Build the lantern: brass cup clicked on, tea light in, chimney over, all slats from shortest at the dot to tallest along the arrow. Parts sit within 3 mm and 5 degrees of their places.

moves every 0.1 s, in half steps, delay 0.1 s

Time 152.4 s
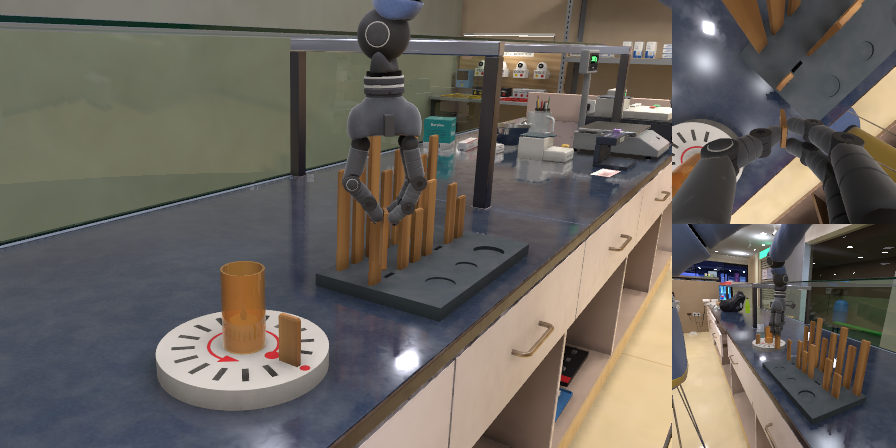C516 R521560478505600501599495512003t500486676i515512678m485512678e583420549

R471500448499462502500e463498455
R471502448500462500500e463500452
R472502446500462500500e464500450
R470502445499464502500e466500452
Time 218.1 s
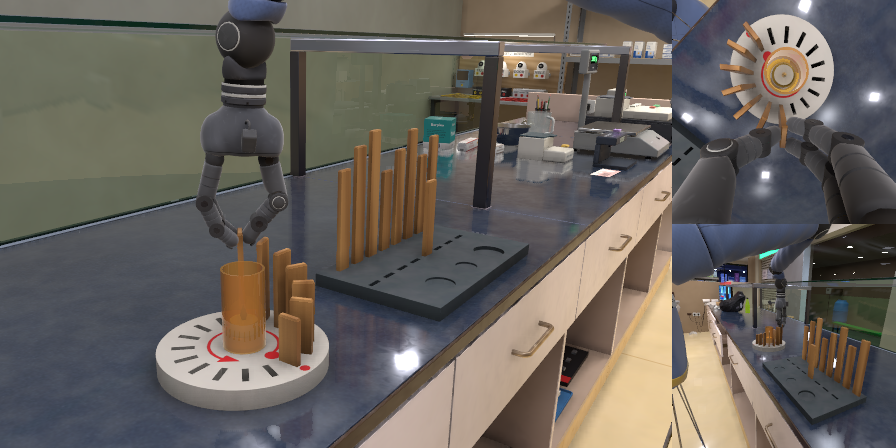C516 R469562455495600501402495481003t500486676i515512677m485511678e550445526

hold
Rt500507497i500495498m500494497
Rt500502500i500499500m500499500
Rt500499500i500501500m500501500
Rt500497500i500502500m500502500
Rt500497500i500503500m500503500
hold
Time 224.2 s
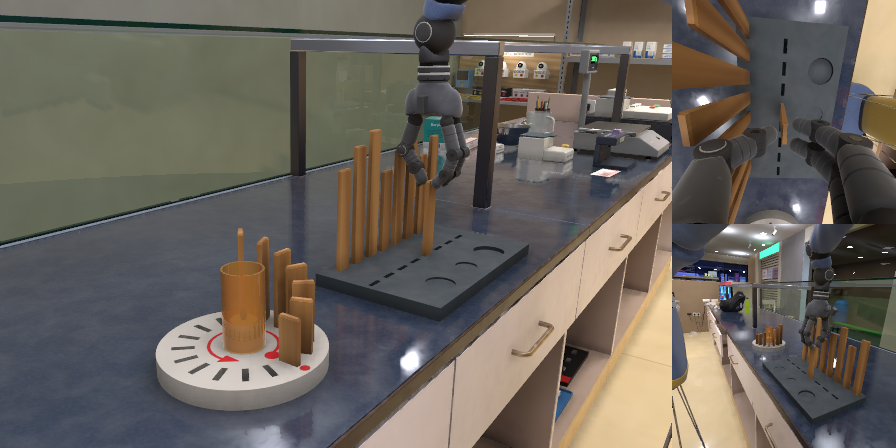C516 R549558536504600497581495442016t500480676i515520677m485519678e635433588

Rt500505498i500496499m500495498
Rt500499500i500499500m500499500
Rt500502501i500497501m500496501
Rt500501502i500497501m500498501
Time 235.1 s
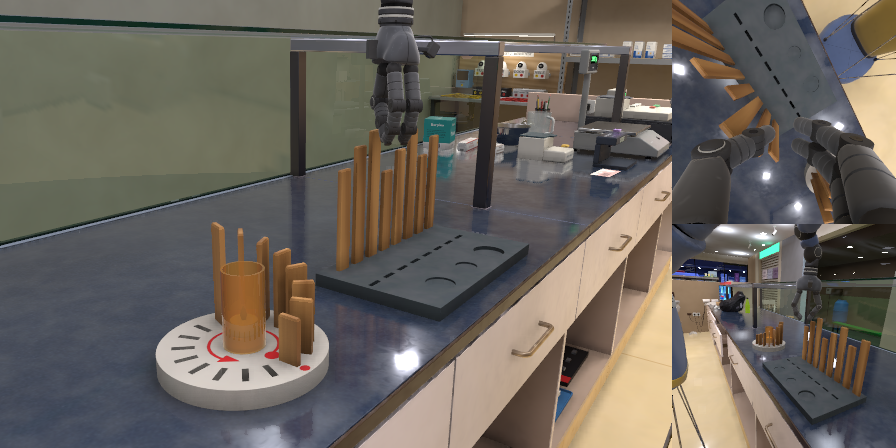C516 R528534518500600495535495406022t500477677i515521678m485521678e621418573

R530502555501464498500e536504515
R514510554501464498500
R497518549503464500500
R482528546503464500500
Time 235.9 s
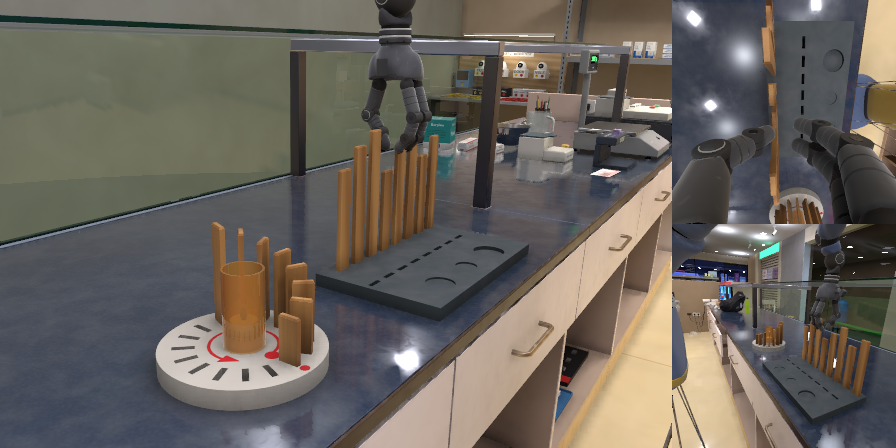C516 R530543541504600496578494437022t500477677i515521678m485521678e626422578

R497520500502496501500
hold
R501498496
hold
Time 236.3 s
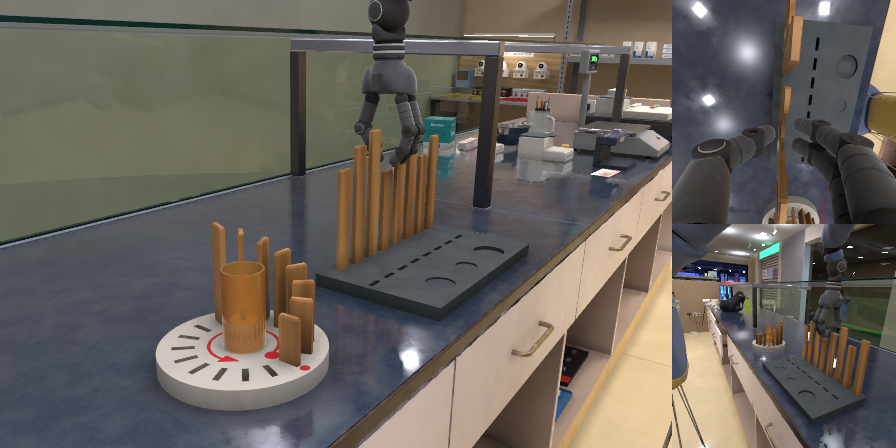C516 R528548543504600497582495442022t500477677i515521678m485521678e623427581

hold
hold
hold
hold
R501508496t500501500i500499500m500499500
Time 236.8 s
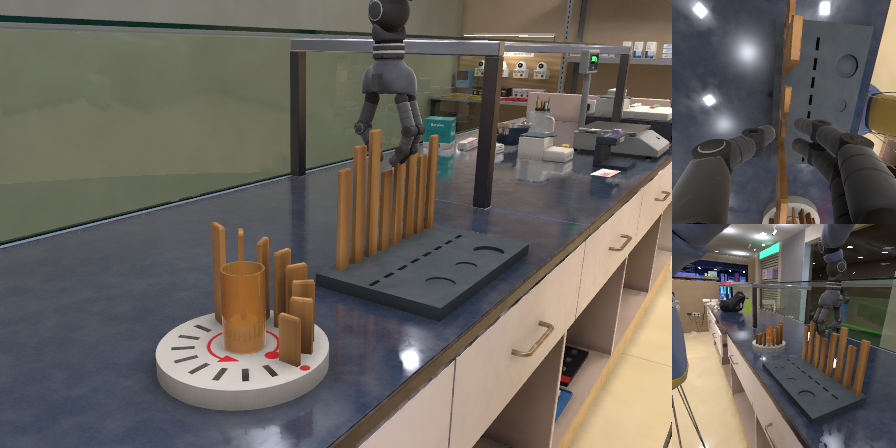C516 R528548543504600497582495442022t500477677i515521678m485521678e623427581

R501522496500502500500t500503500i500497500m500497500
R500530497t500505498i500497499m500496499
R500528497t500503500i500497500m500498500
R502520497t500505499i500497499m500496499
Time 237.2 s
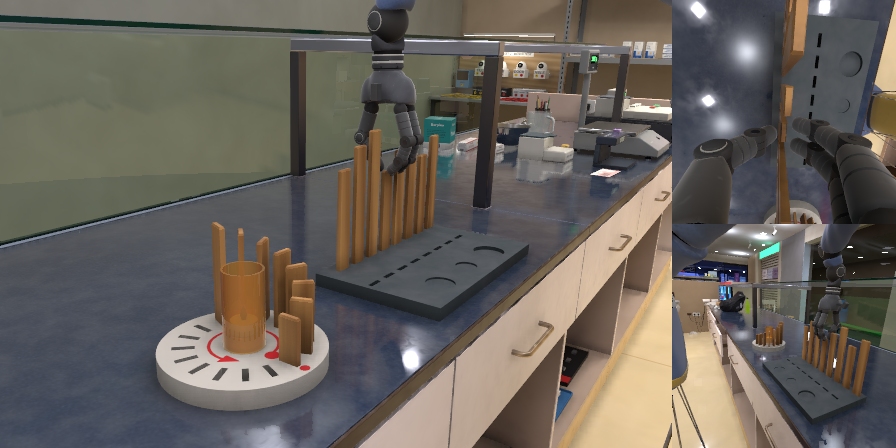C516 R528554543504600497581495442016t500480676i515519678m485519678e621430582

R502512497t500500501i500499501m500500501
Rm500500501
Rm500501500
R500498497t500504500i500496500m500495500
Rt500505500i500494500m500494500
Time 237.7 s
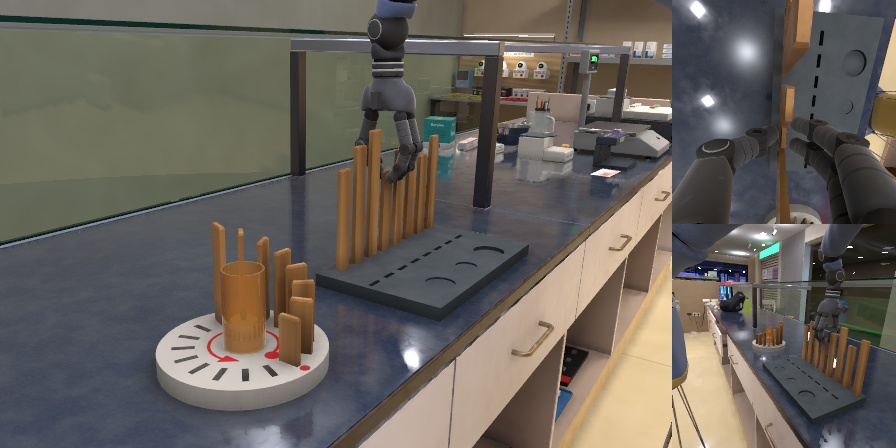C516 R528557543504600497581495442014t500481677i515518678m485518679e621432583

Rt500505500
Rt500505500i500494500m500494500
R502496497t500501499i500498499m500498499
Rt500508496i500494497m500493497
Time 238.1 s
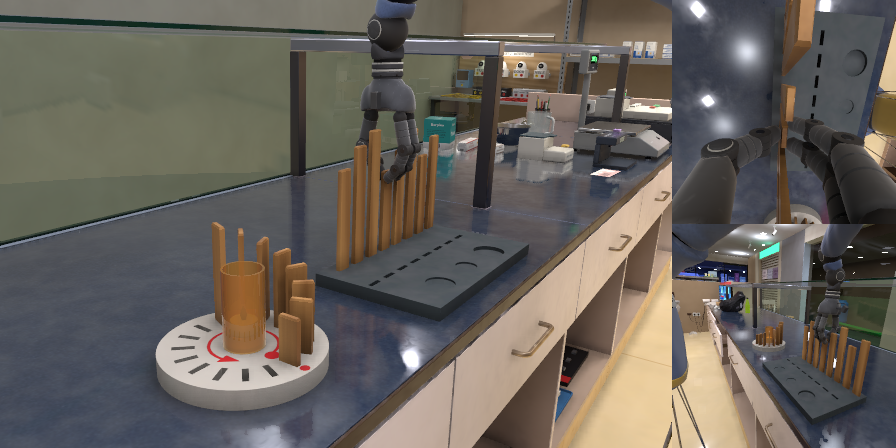C516 R528557543504600497581495442005t500485677i515513679m485513679e620432583

Rt500515492i500489494m500488494
Rt500520490i500485493m500485493
R500496497t500519491i500486494
R500486497t500518492
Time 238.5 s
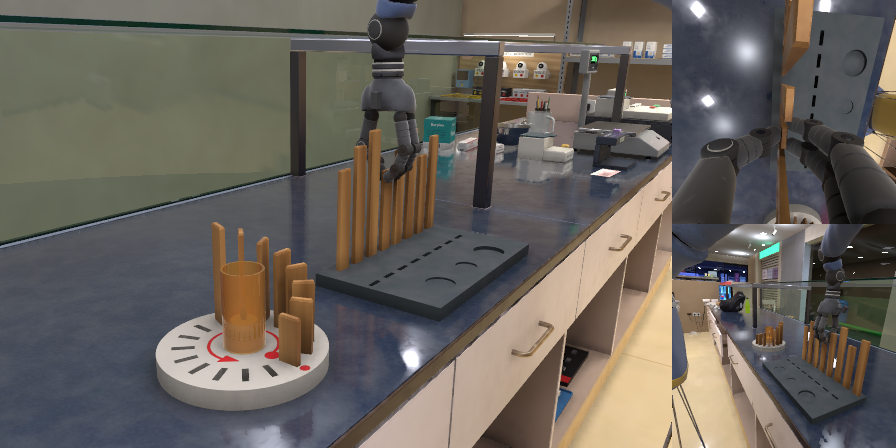C516 R528557543504600497581495442002t500487676i515512678m485511678e621432583

R502474497
R503456495e513480492
R506440492500504500500e515472489
R514430480500512500500e523472492
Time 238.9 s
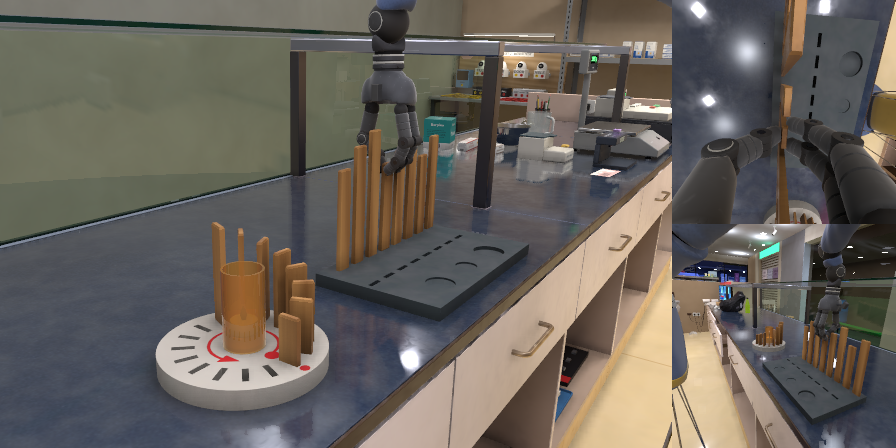C516 R528552543504600497581495442002t500487676i515512678m485511678e622429582

R524428463500522500500e526474494
R521430449500530500500e520474489
R512436438498534499500
R488454426500534497500
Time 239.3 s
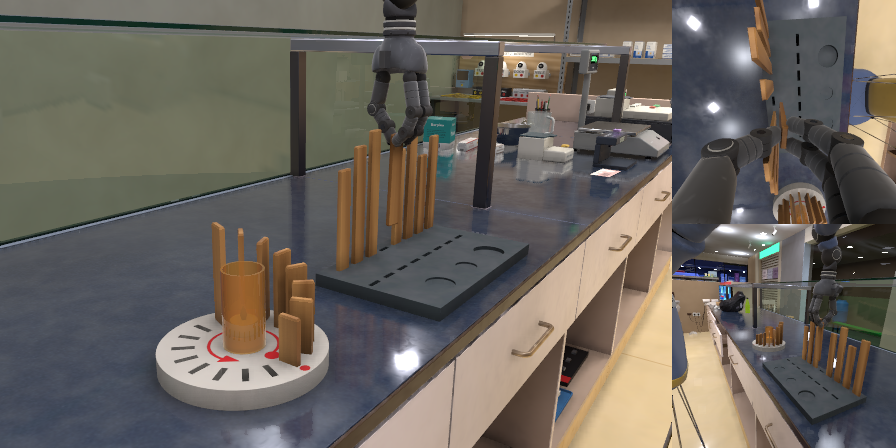C516 R532536536503600497571496430002t500487676i515512678m485511678e628422579

R466474420500534497500
R446488416498534499500e432496467
R436496417498534499500e425500465
R432500419500534500500e420506461
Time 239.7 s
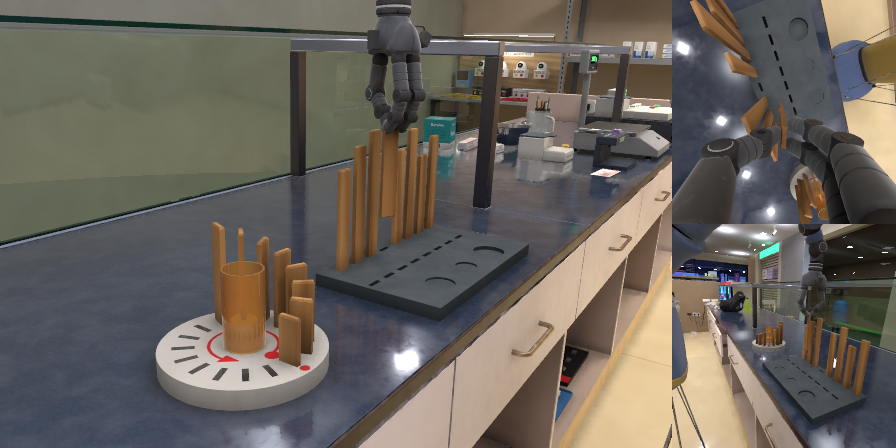C516 R525530519503600496550495413002t500487676i515512678m485511678e618419573

R428502421499534502500e420510461
R424502427499534502500e421514459
R422504431499532502500e419516456
R418506433499532502500e419520451
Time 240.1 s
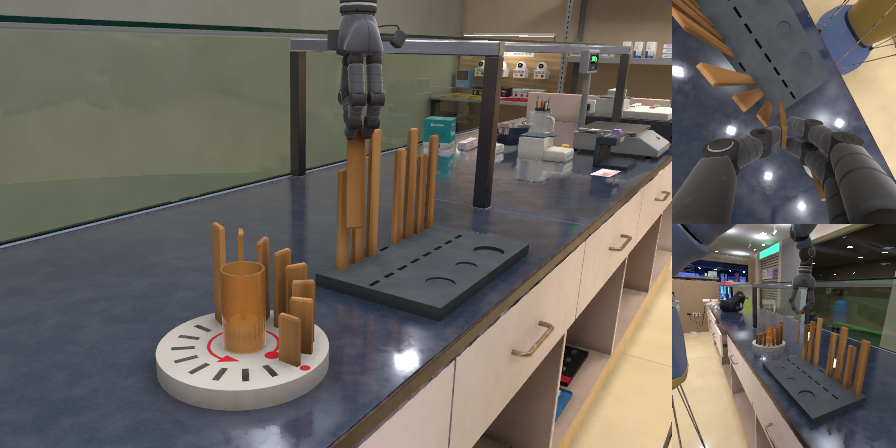C516 R509531503502600495525495403002t500487676i515512678m485511678e599420562

R417504434499532502500e422520448
R415504436500532503500
R414506438500532503500
R414506438500532503500
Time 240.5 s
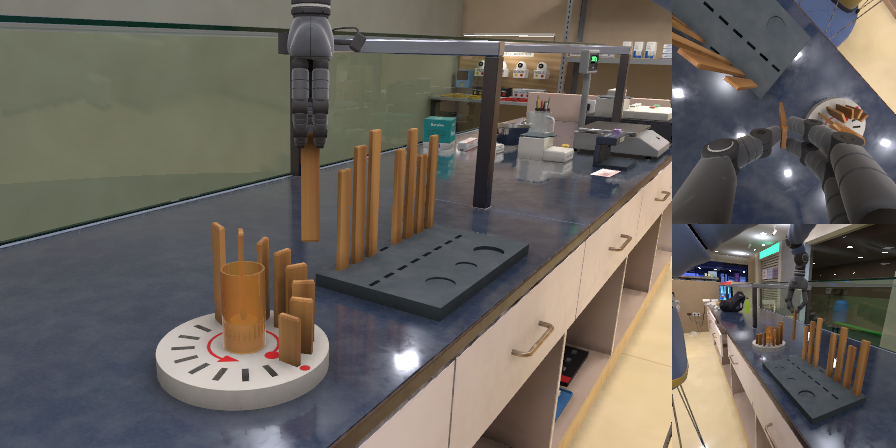C516 R490532488501600495500495400002t500487676i515512678m485511678e581423549

R416506439499532502500e429526434
R416506439499530502500e431524428
R414508438500530503500e436514417
R417510437500530503500e440508407
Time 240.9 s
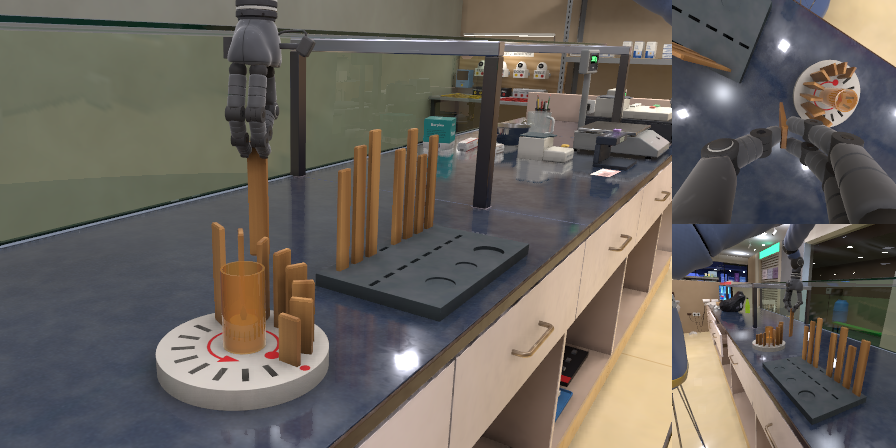C516 R470534475500600495476495403002t500487676i515512678m485511678e565428534

R423512436500530503500e443520414
R439516438500528503500
R462520439500524503500
R492524441500520503500
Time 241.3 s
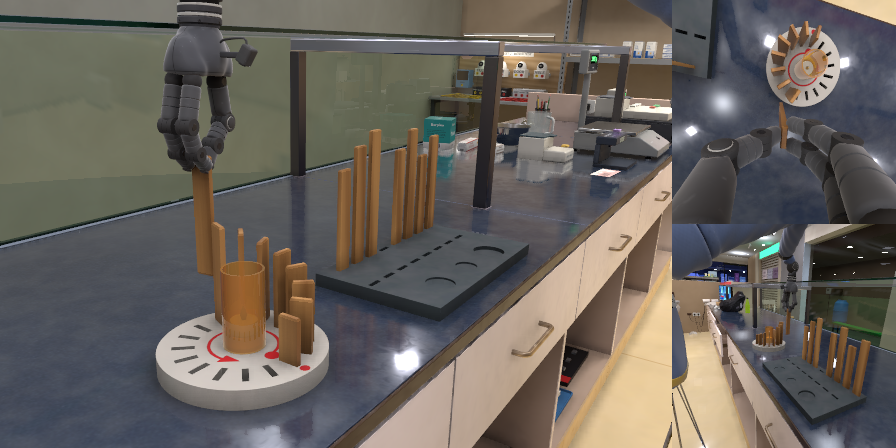C516 R453538461499600495454495411002t500487676i515512678m485511678e553432515

R516528443500516503500
R524532456500512500500
R521532470500508500500
R510526485
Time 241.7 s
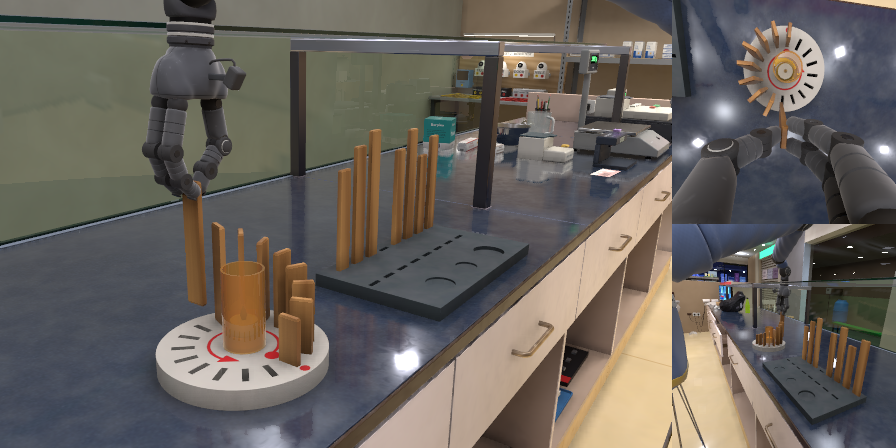C516 R454544449498600496443495418002t500487676i515512678m485511678e548437511

R503518495
R501506498
hold
hold
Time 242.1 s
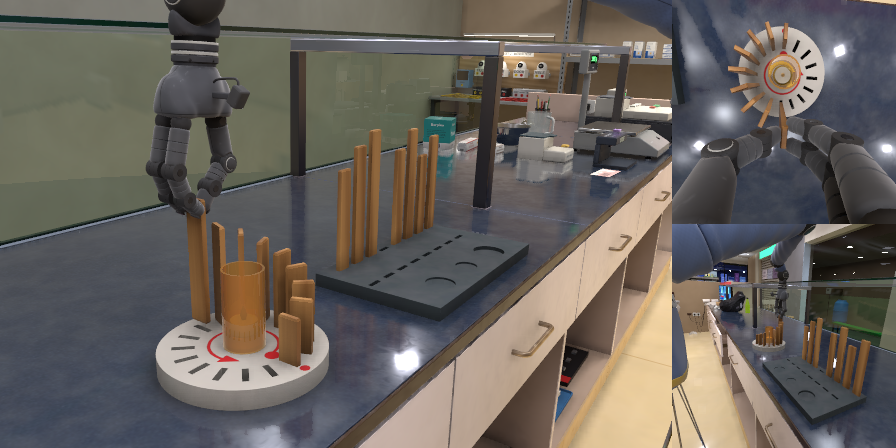C516 R455549447497600496442495419002t500487676i515512678m485511678e547440512

R501498498
hold
R500500500
hold
hold
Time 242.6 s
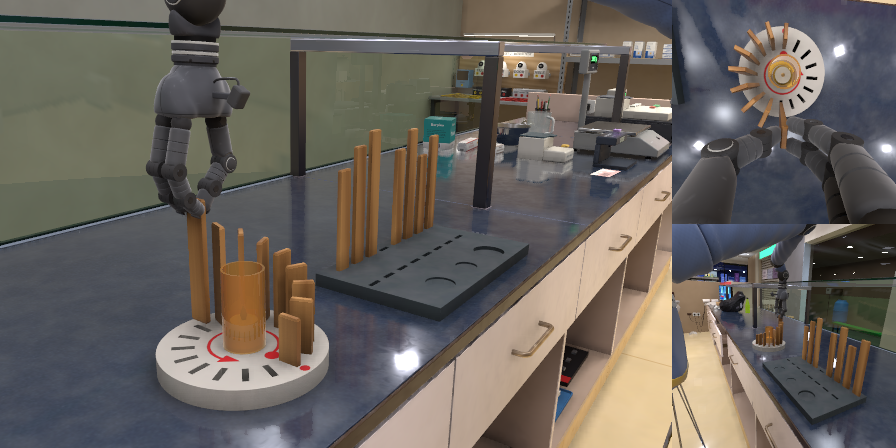C516 R455549448497600496442495419002t500487676i515512678m485511678e547440512

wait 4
R502498497
R503500495e501498496
R506500495e500500497
R506500495502498501500
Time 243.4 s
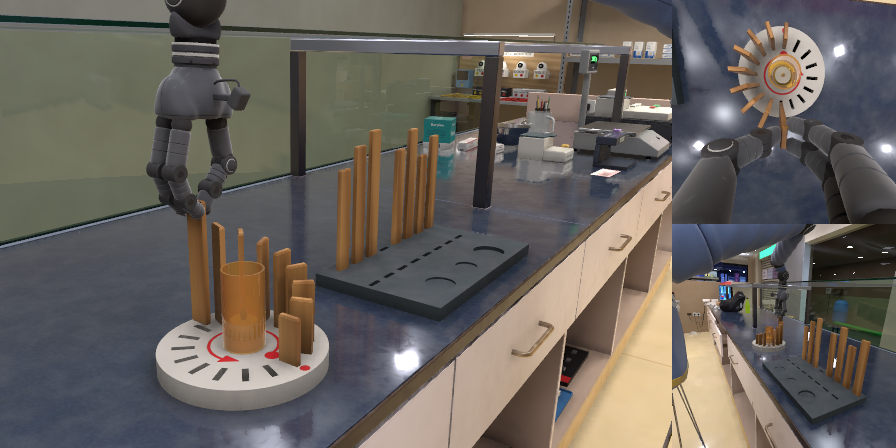C516 R456550448497600496442495419002t500487676i515512678m485511678e547440512

R503500495
R503500495
hold
hold
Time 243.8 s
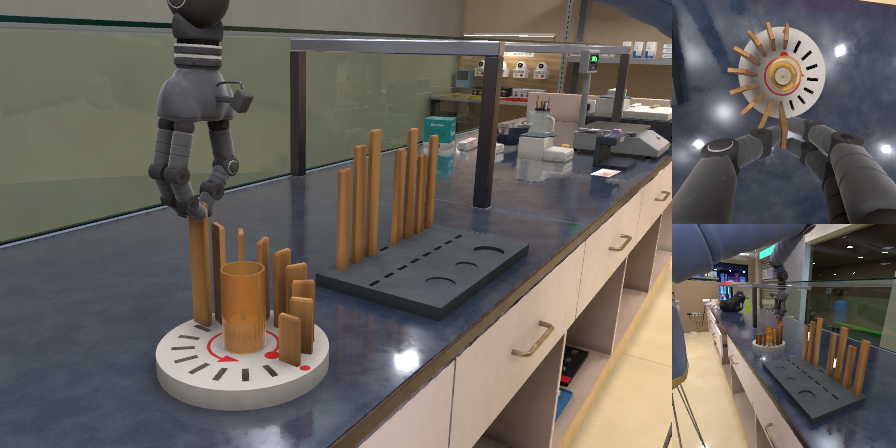C516 R456550447497600496443495418002t500487676i515512678m485511678e547440512

hold
hold
hold
R501496496
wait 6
R501500498
hold
